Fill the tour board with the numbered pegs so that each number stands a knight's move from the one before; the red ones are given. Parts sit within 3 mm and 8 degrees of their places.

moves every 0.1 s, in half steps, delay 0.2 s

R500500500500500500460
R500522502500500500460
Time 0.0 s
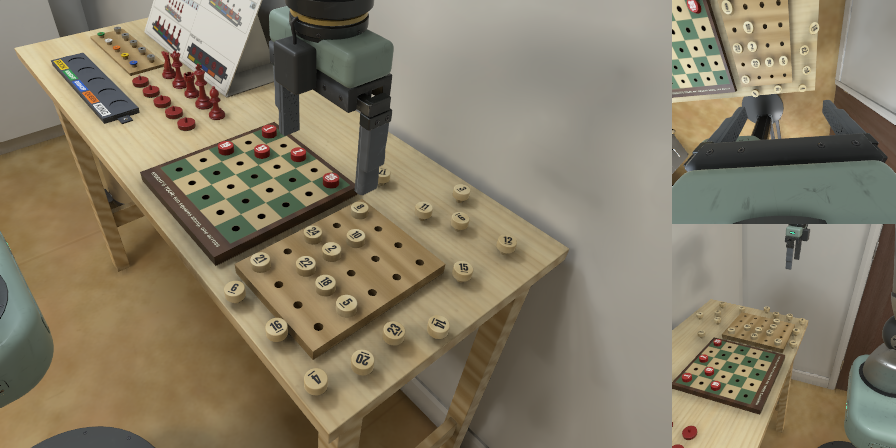C543 R498578353500600500562500422110e410498349

R501556504500500500460
R501572512500500500467
R502572520
R504568528
R504566536
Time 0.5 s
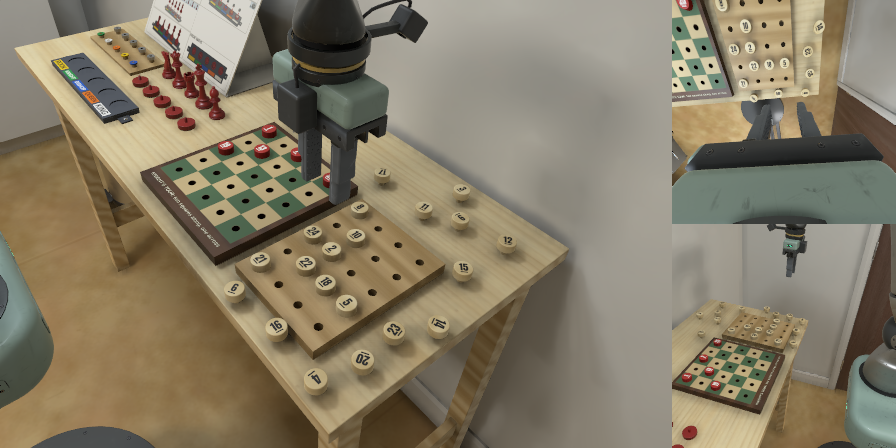C543 R498590355500600500562500422037e413499350

R505566542
R505566544
R505566544
R505566544
R505568542
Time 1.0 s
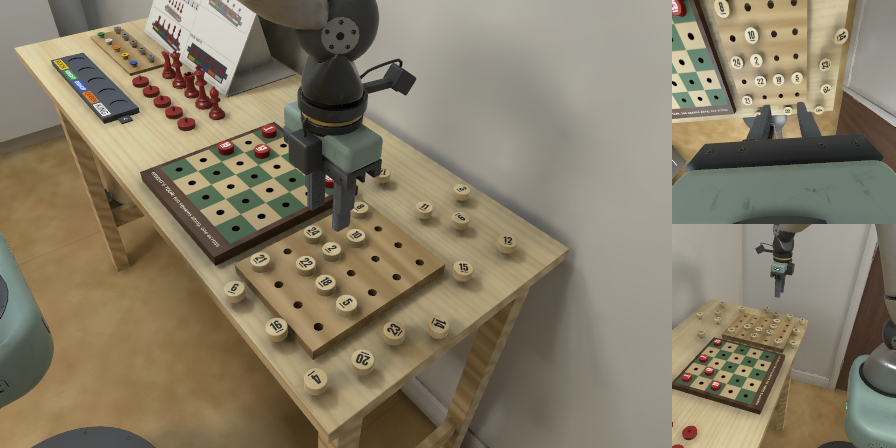C543 R500609366500600500562500422037e422503356

R505568542
R505566542
R505564544
R504554540
R503536532
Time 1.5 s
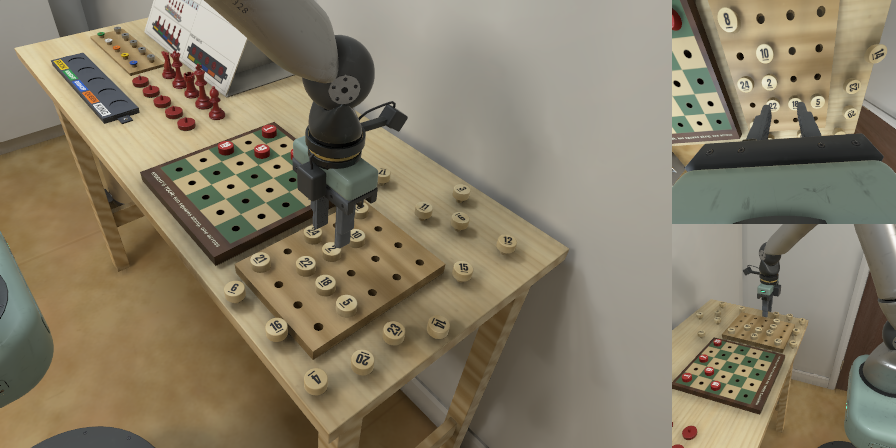C543 R501628378500600500562500422037e432510363

R503520522
R503514514
R502510508
hold
hold
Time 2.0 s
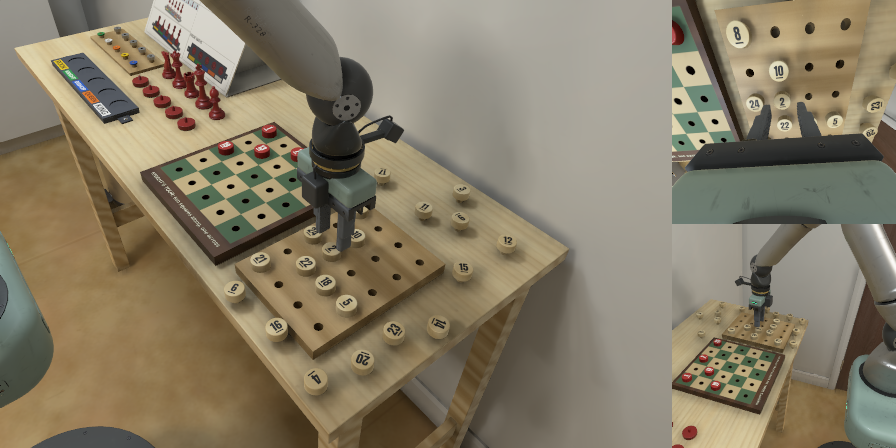C543 R502636384500600500562500422037e438515369

R500502500
R498510500
R498520502
R500524502
R500524502
R500524500
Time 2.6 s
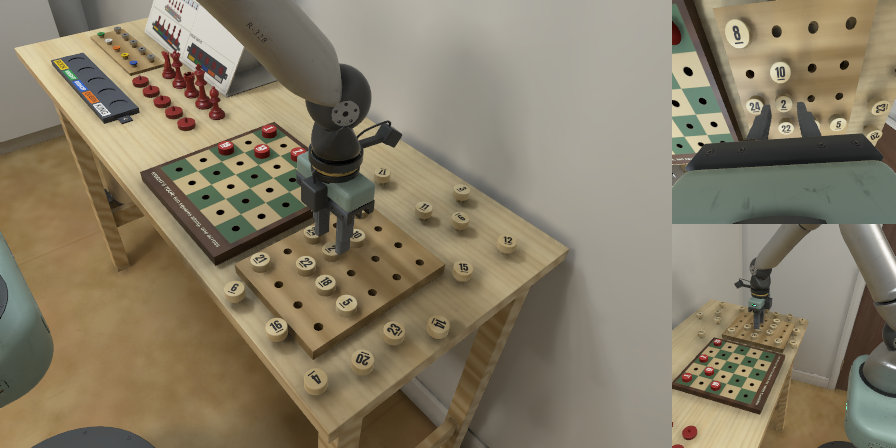C543 R502639385500600500562500422037e439517370

R500524500
R500516500
R500506500
R500502500
R500500500500500500463
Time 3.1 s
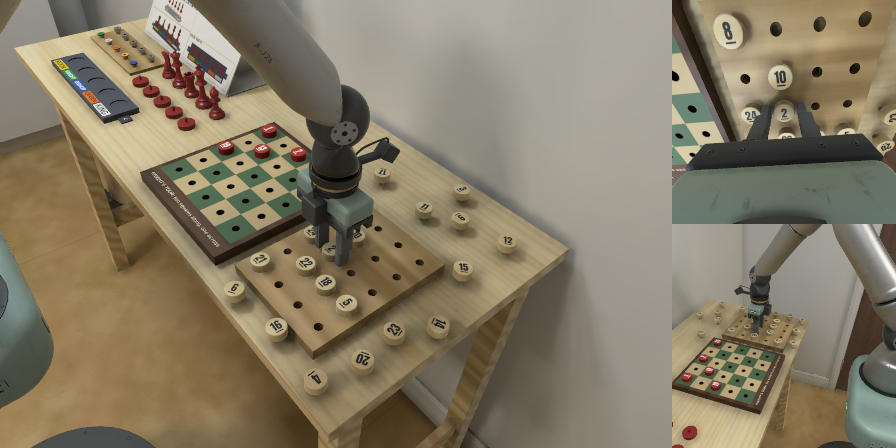C543 R502645385500600500562500422037e442519371

R500500500
hold
hold
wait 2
R500480500
R500460500
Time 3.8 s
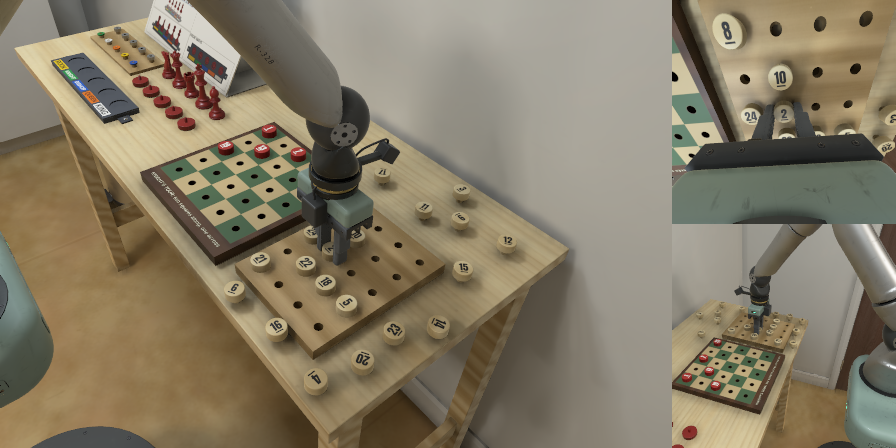C543 R502645385500600500562500422027e442520371

R497452505
R492456512
R481468526
R468484542
R455494559
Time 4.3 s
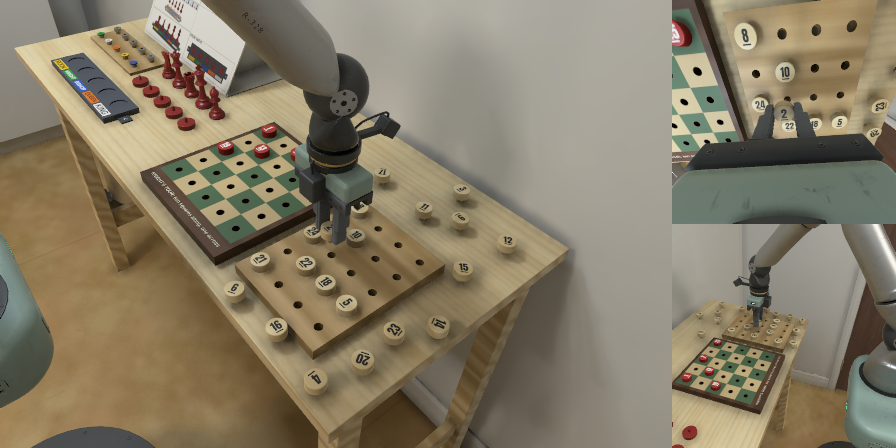C543 R501634387500600500562500422027e437515369

R447500570
R444500575
R443500577
R443500577
R443500577
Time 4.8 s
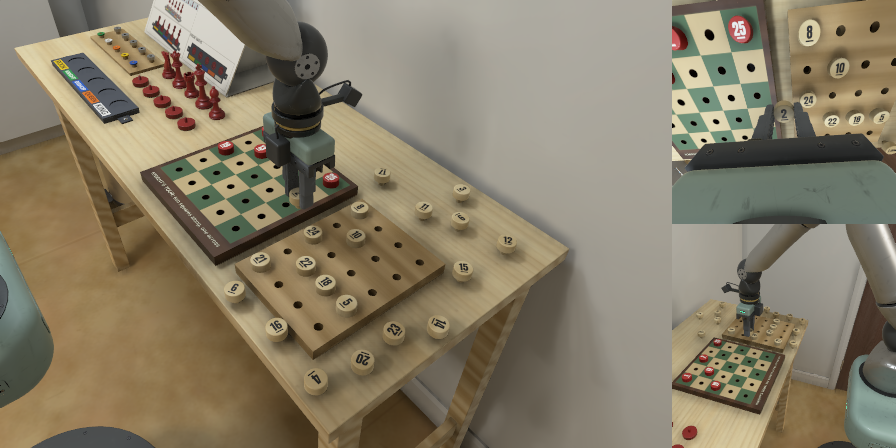C543 R487633405500600500562500422027e429512375

R442500576
R444500575
R444504575
R444506575
R452510565
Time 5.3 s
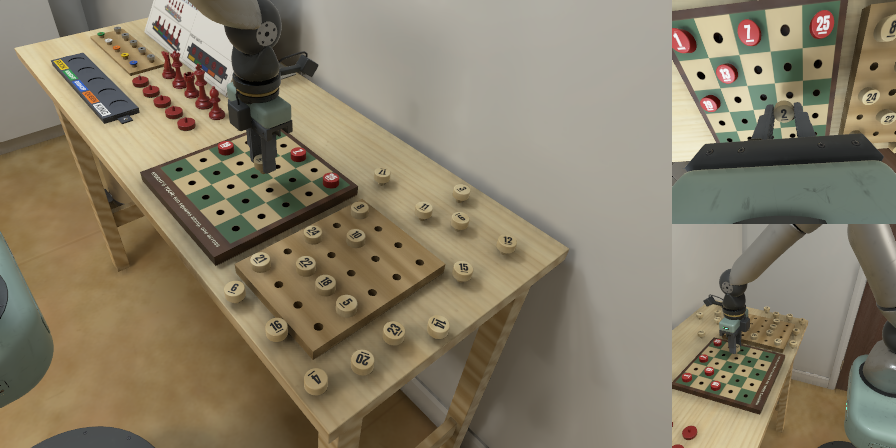C543 R472633426500600500562500422027e421512384

R462514551
R474514534
R486510521
R494506509
hold
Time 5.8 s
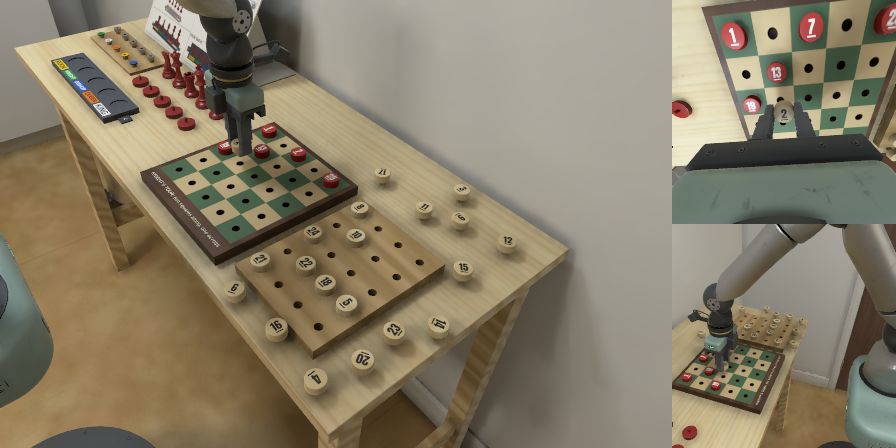C543 R461636441500600500562500422027e417515392

hold
hold
R500514500
R498528498
R498530498e501514516
R500524500
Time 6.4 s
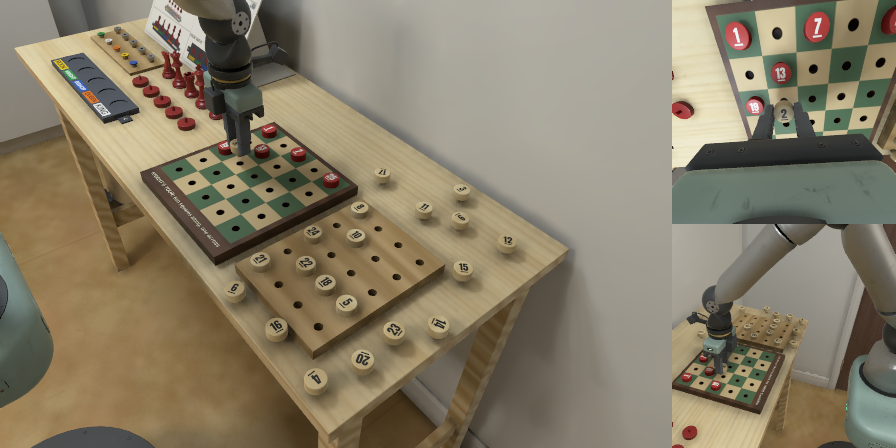C543 R460638441500600500562500422027e417516394

R500518500
R500514500
R500508500
hold
hold
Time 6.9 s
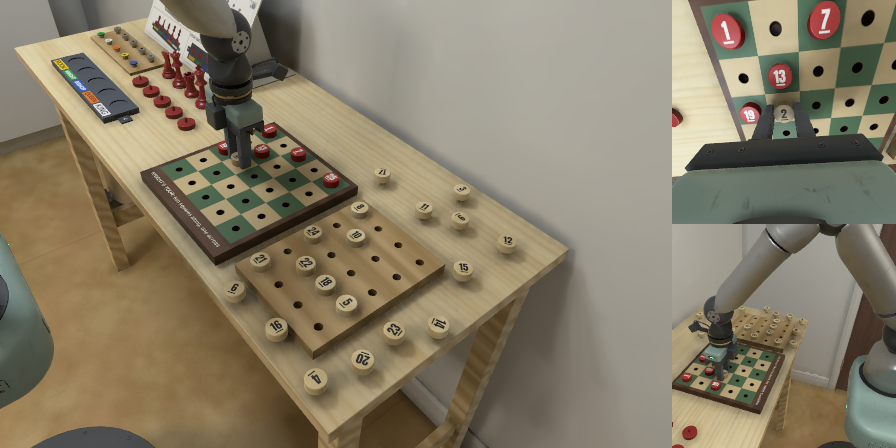C543 R460644441500600500562500422027e418519397

hold
R500500500500500500510
hold
hold
hold
R500492500
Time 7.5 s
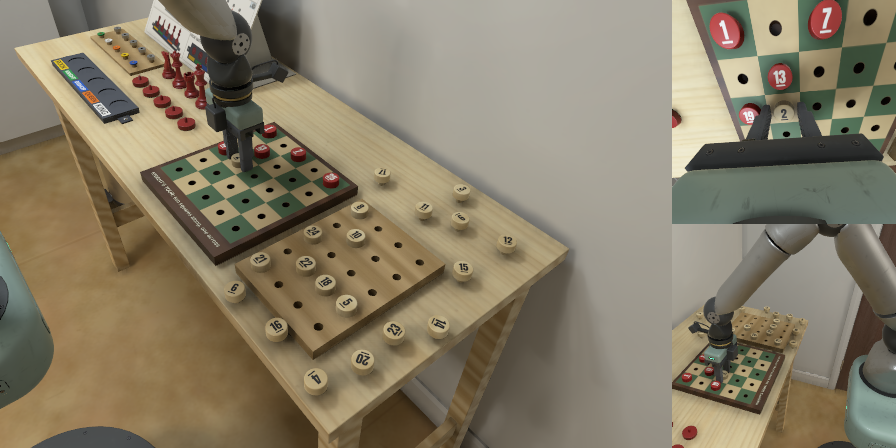C543 R460645441500600500562500422037e418519397

R500476500
R502466500
R508466498
R524472497
R545478492502500498500
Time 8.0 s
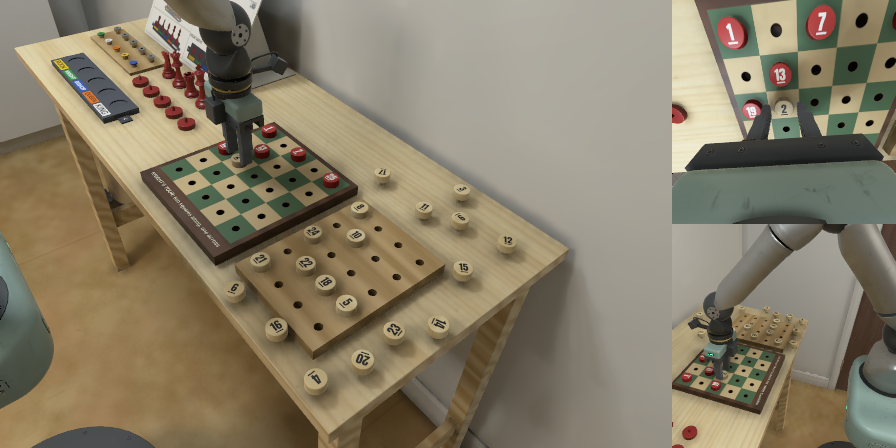C543 R460640441500600500562500422037e417517395

R569486488503500495500
R588494483503500495500
R601500483503500495500
R603502482505500495500
R603500482505500495500
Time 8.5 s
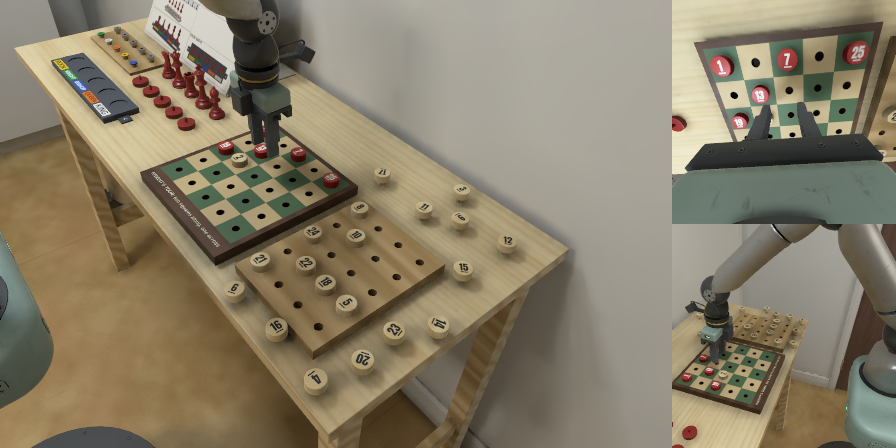C543 R475635439503600502562500422037e422518392

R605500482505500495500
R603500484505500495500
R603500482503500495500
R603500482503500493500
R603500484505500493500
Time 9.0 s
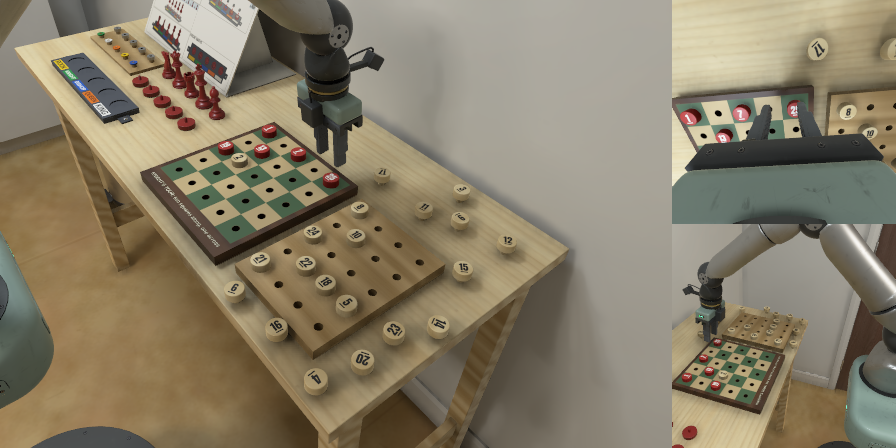C543 R504635434507600506562500422037e437526390

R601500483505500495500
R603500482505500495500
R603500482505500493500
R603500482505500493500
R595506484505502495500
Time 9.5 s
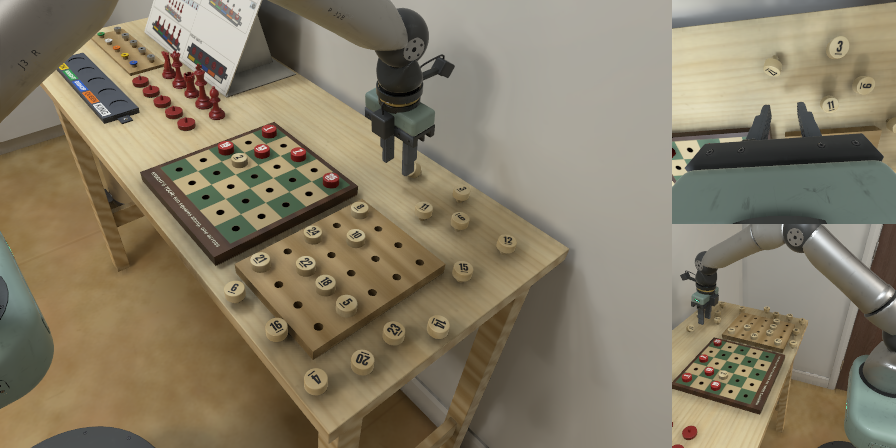C543 R533635429511599509562500422037e452540386

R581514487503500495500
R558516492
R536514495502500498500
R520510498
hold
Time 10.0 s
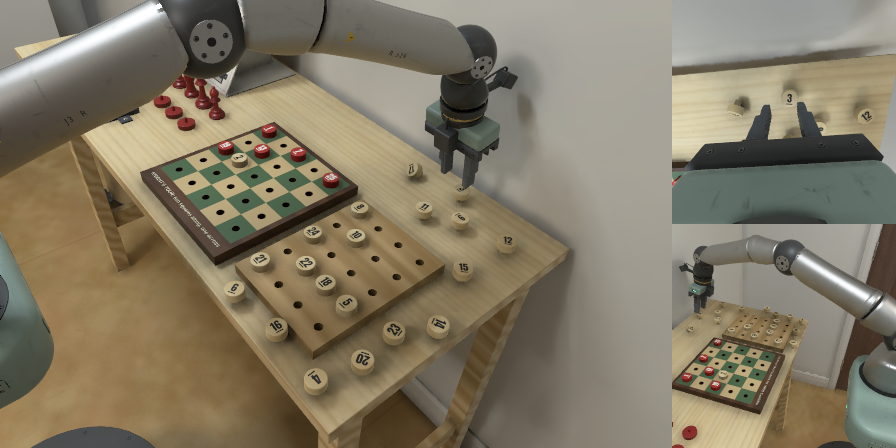C543 R556637424515598512562500422037e466561383

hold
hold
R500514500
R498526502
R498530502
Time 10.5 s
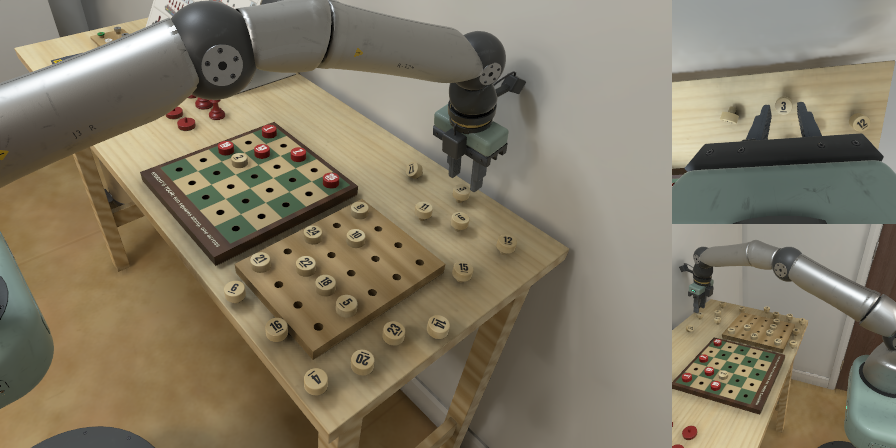C543 R559639424516598513562500422037e467565382

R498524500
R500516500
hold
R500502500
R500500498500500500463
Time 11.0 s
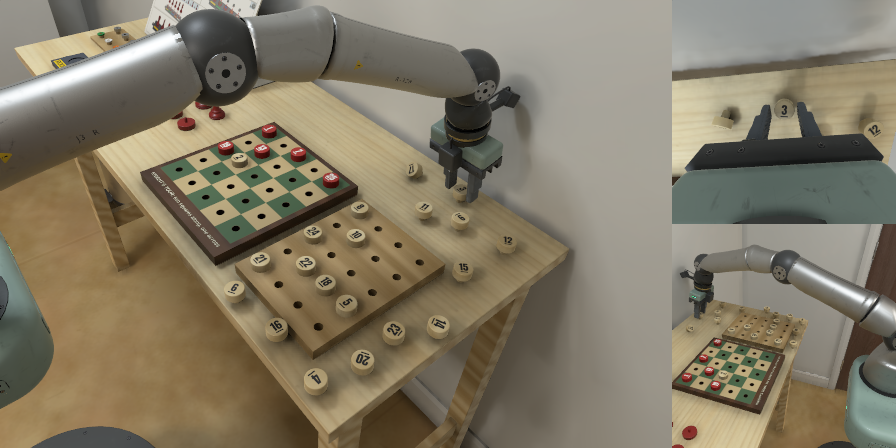C543 R558645424516598513562500422037e468567383

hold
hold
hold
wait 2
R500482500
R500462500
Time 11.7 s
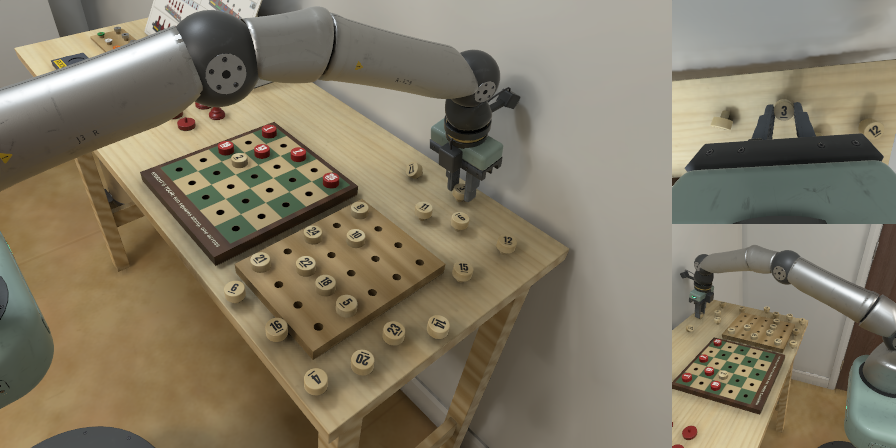C543 R558645424516598513562500422027e468567382

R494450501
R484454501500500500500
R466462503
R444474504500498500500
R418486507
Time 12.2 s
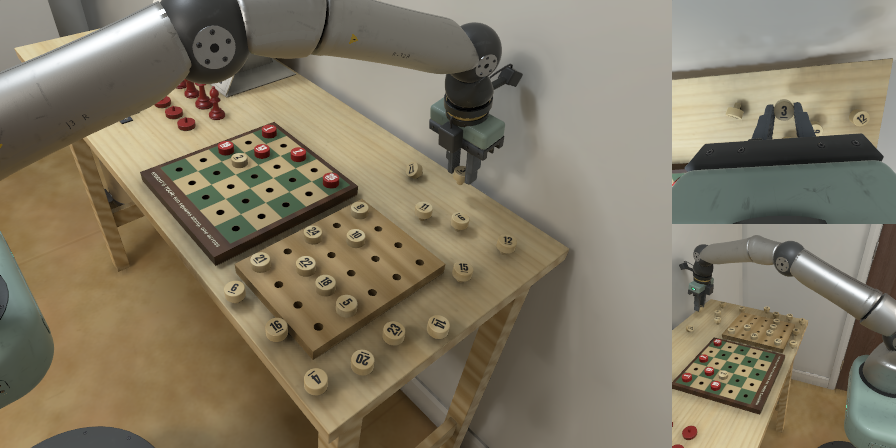C543 R556635424516598513562500422027e466560382

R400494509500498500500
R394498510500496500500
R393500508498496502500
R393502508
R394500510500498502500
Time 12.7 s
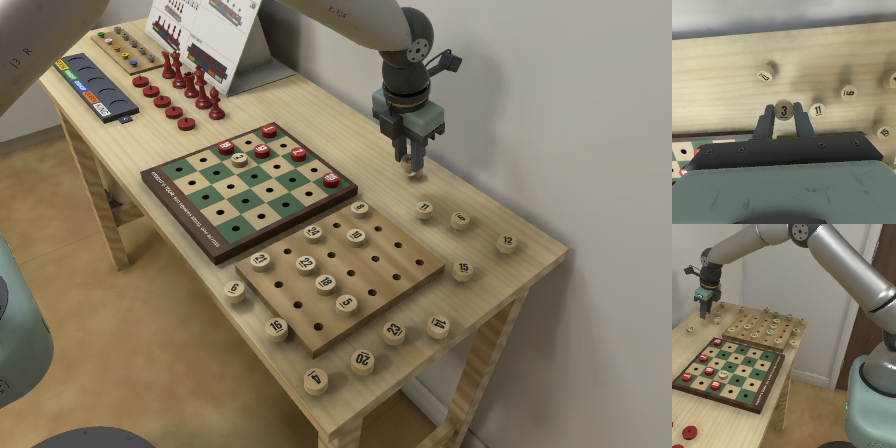C543 R531632427517598514564500424027e451535383

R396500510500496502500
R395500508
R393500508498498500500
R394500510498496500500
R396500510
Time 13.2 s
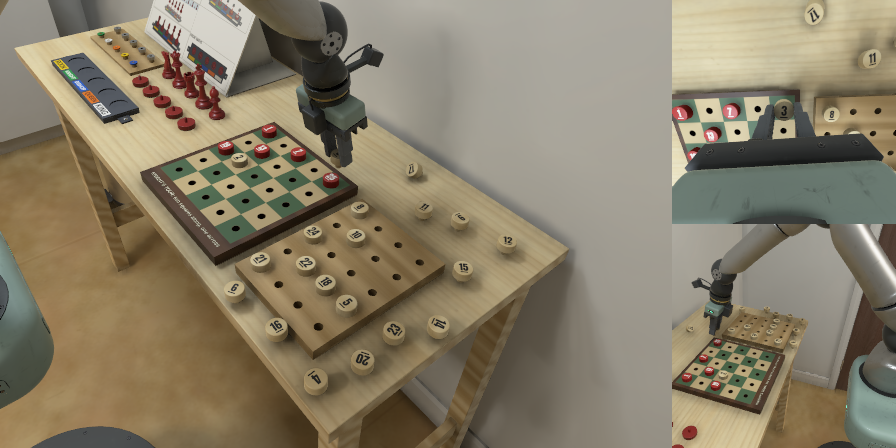C543 R502632430516598514566500425027e435520383

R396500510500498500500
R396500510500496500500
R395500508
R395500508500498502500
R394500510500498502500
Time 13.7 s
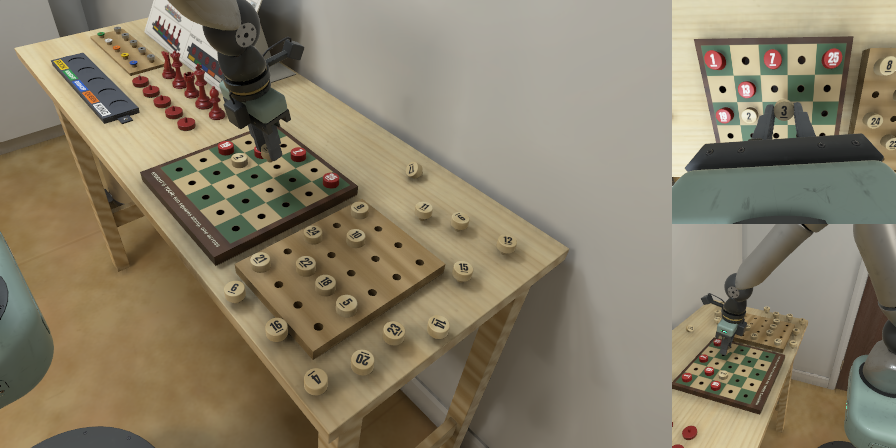C543 R472632432516598514569499427027e418510382

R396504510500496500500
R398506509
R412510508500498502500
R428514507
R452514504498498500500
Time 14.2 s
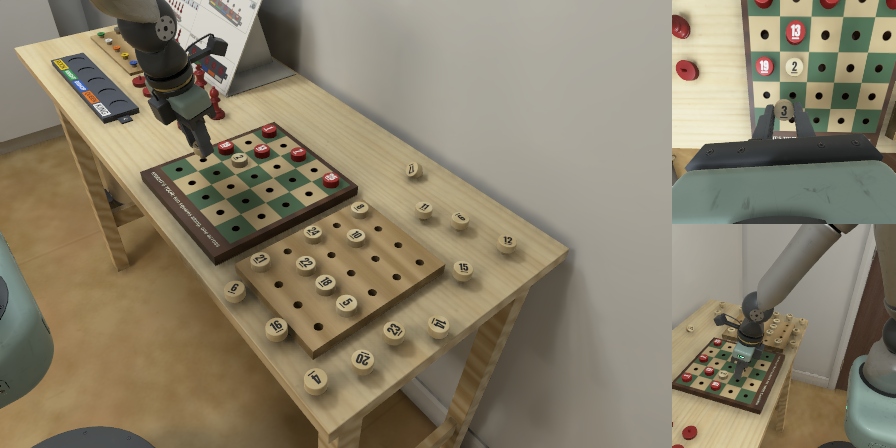C543 R443633435515598515570500429027e403505381

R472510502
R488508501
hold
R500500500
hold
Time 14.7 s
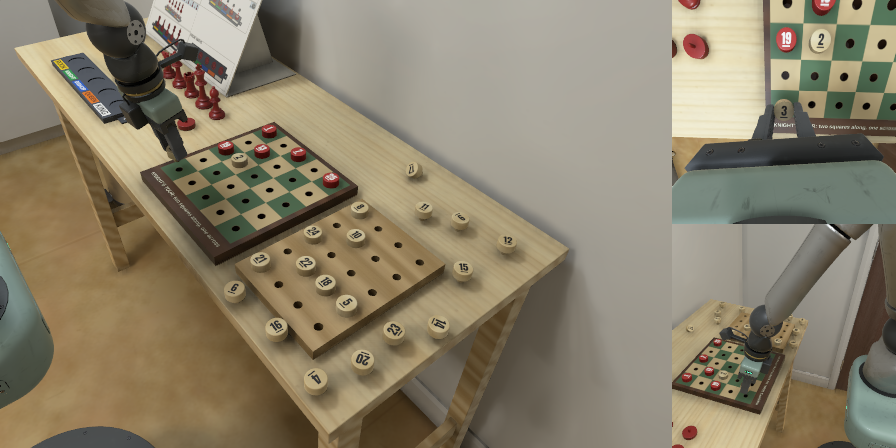C543 R434636436515598514571500429027e397505383

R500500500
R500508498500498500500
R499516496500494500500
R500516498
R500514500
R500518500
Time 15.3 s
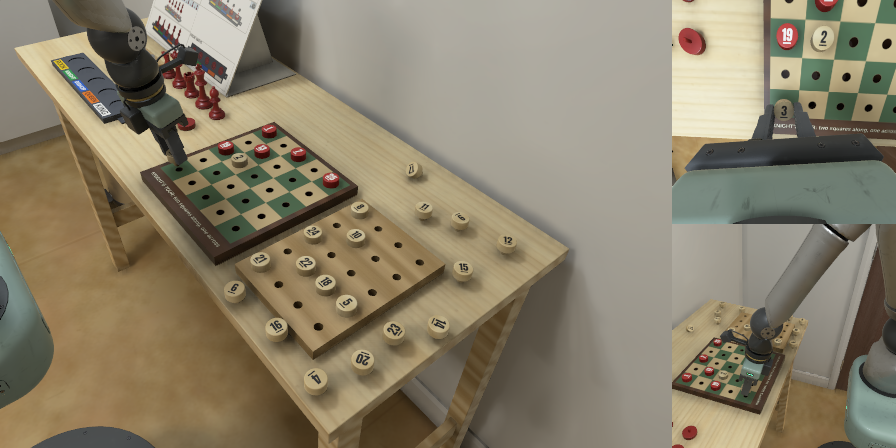C543 R434638435514598515573500431027e398505384

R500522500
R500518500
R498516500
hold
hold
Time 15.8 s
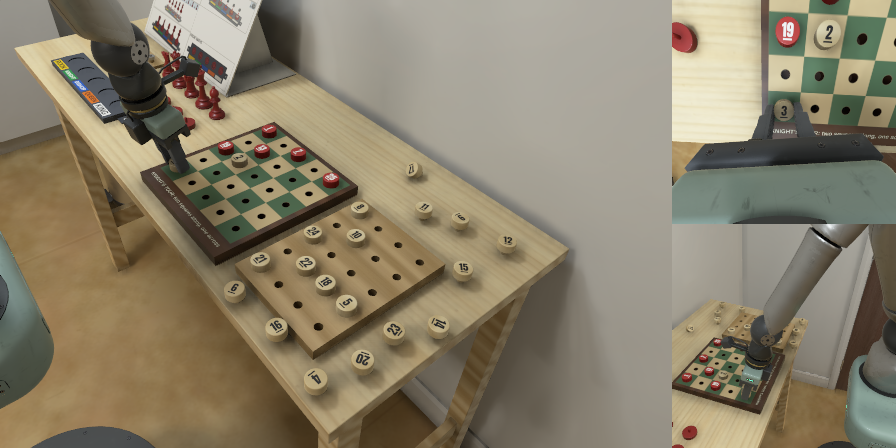C543 R434643435515598515573500431027e400508388

hold
R500500498500500502510
hold
R500500500
hold
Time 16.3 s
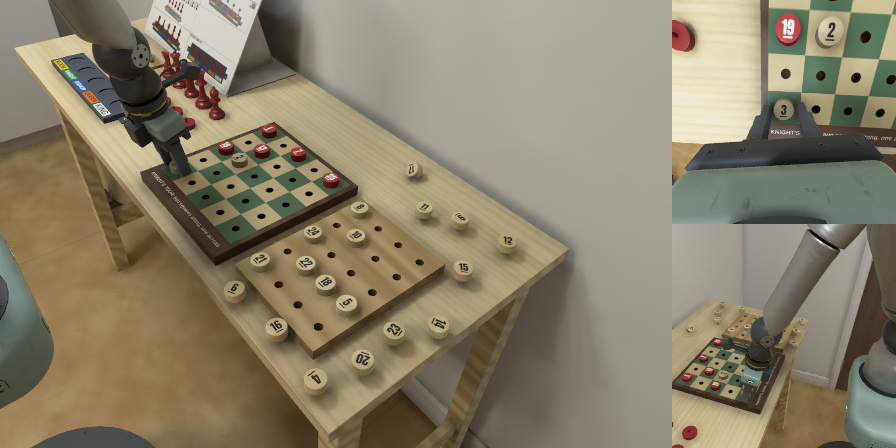C543 R434644435514598515573500431037e401508389

R500492500
R500476500
R502466498
R505466493500502500500e482482475
R514472481500506500500
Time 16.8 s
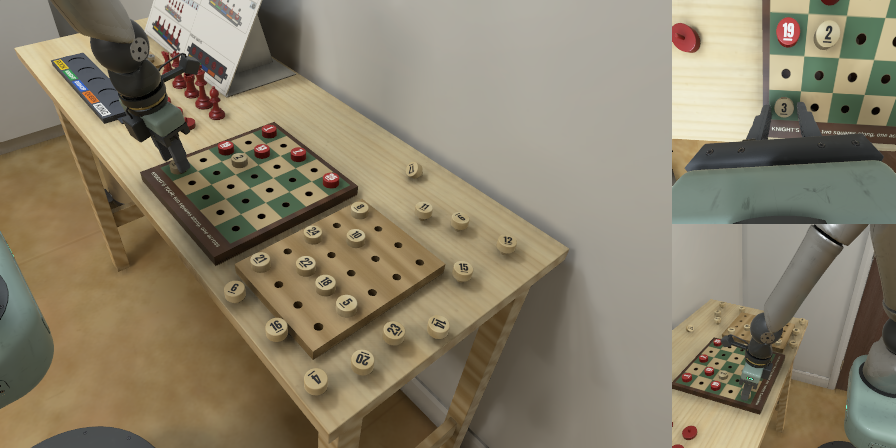C543 R434640435514598515573500431037e400507387

R523484463500508502500
R537494441499512504500
R547498425499518506500
R552500416499520506500
R555500413497520507500
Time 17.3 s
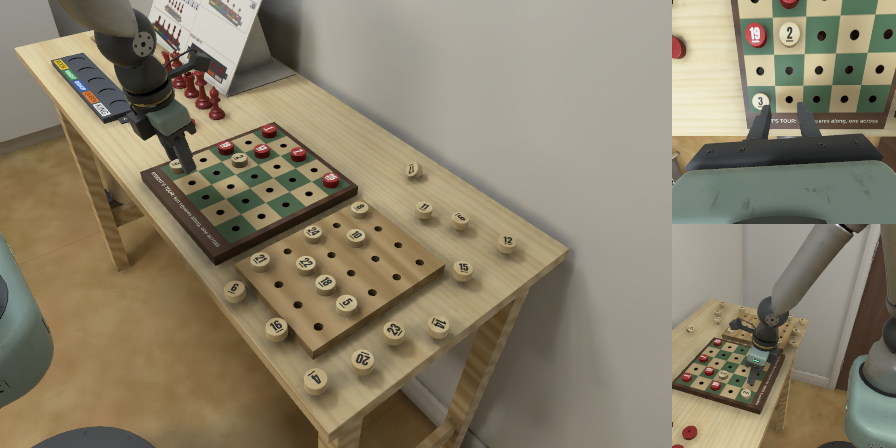C543 R440635425513598514567502426037e400503378

R553500413497518505500
R553500413497520505500
R553500411497520507500
R555500413497520505500
R555500413497520505500
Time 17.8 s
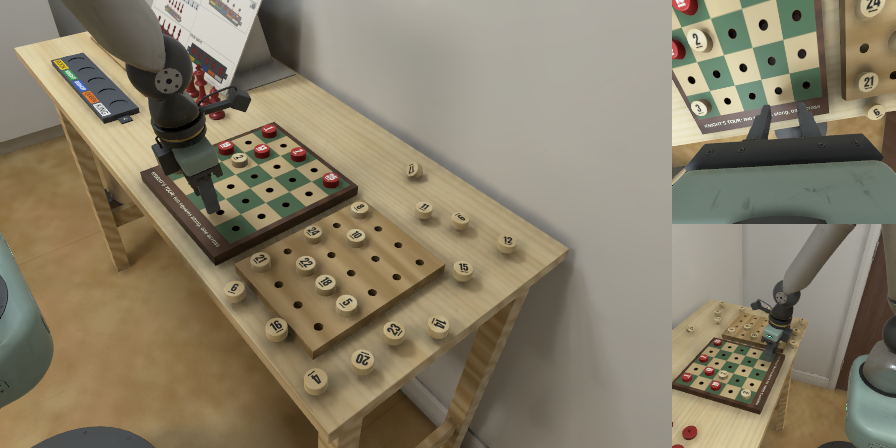C543 R455635400509599510551504414037e408501368

R553502413497520505500
R553502413497520505500
R553500413497520505500
R555500413497520505500
R555500413497520505500
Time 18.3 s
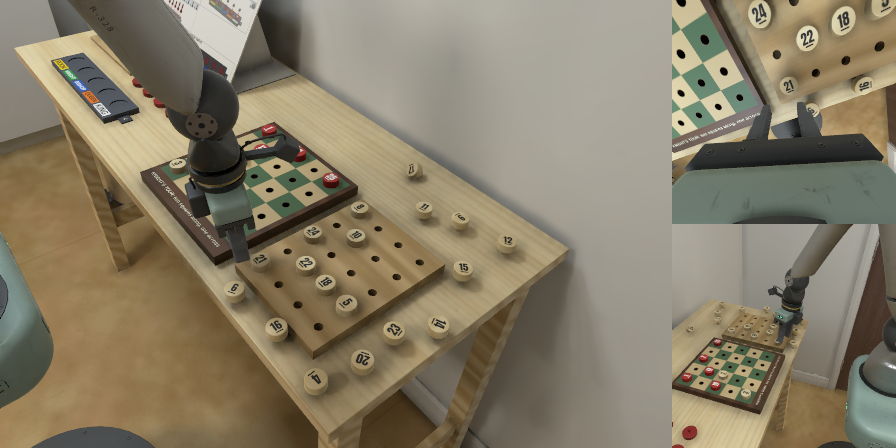C543 R470635376506600507533504406037e416502361

R553500413496520503500
R553502413496520503500
R553502413497520505500
R555500411497520505500
R548504418496518503500
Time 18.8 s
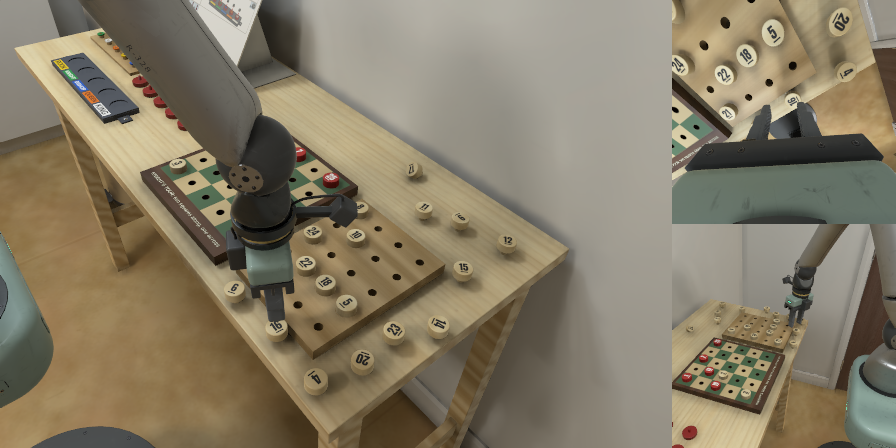C543 R485635351503600503514503401037e426505355

R541514432496516501500
R530520451496512501500
R520518469
R511510485498504500500
R503504495
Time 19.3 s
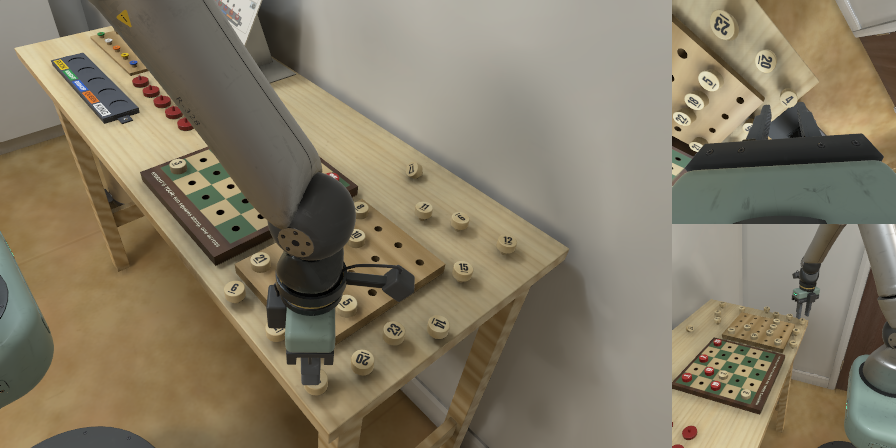C543 R496639333500600500500500400037e438511351

R500500500500500500500
hold
hold
R500512500
R500526500
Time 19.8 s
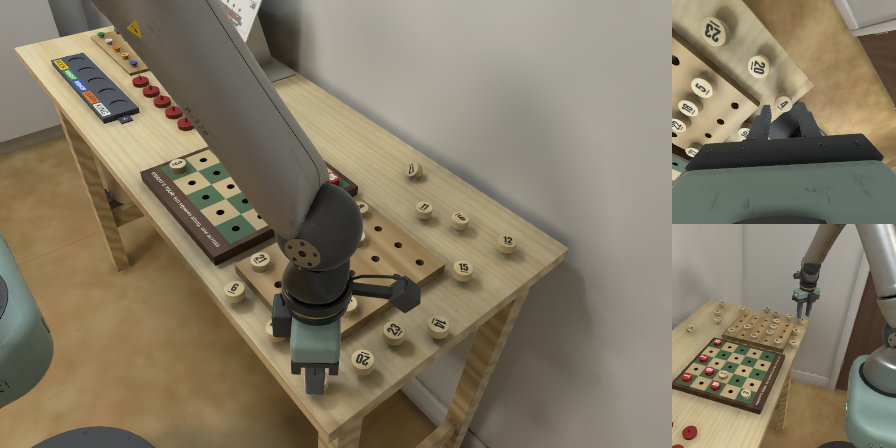C543 R497639332500600500499500400037e440513350

R500530500
R500524500
R500514500
R500508500
hold
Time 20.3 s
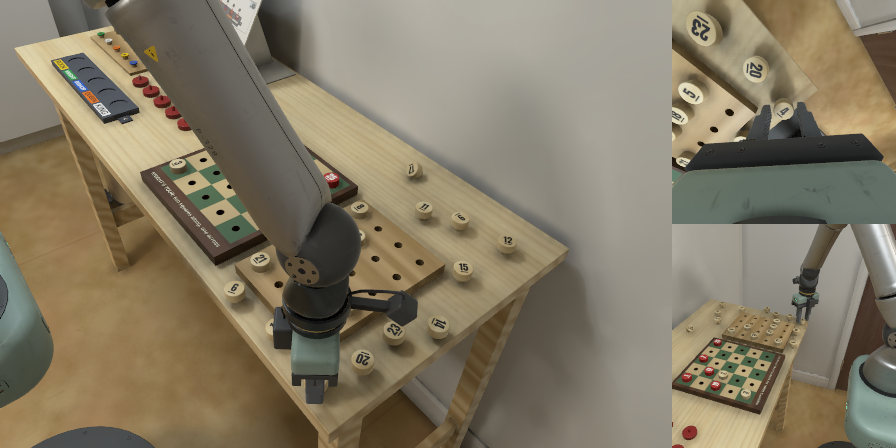C543 R497645332500600500499500400037e444516350

hold
R500498500500500500463
hold
R500500500
hold
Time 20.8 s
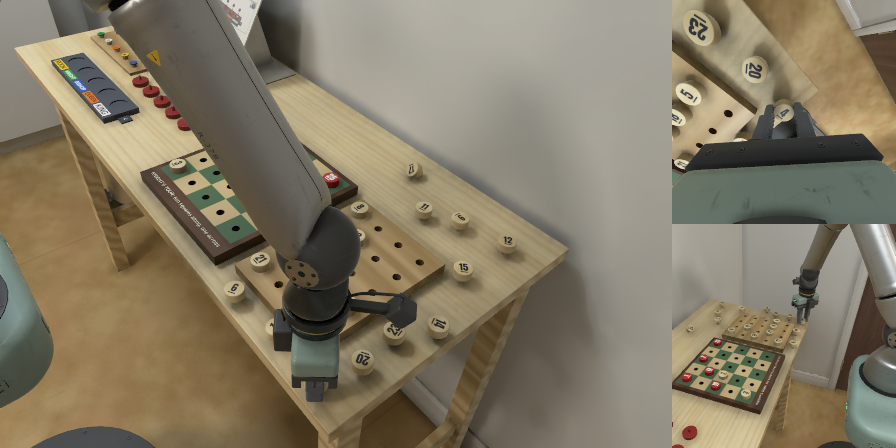C543 R497646332500600500499500400027e444516350

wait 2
R500480500
R500460500
R497452505500498500500
R495454513500494500500
R487464533500484500500
R478476552500474500500
